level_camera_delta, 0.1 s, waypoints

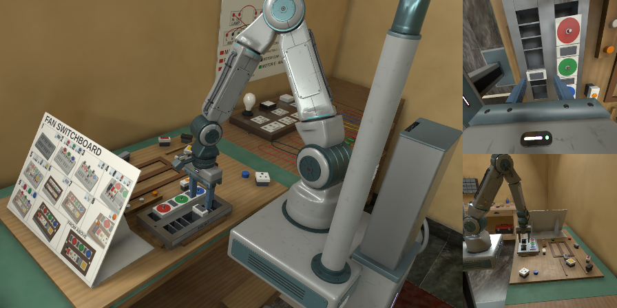R -22 667 919, 0 100 0, -71 0 70, 57. Base. Camera 1578, 5 48 87, 99 -10 0

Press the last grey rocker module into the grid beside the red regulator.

R489482538499518500500 B500500500
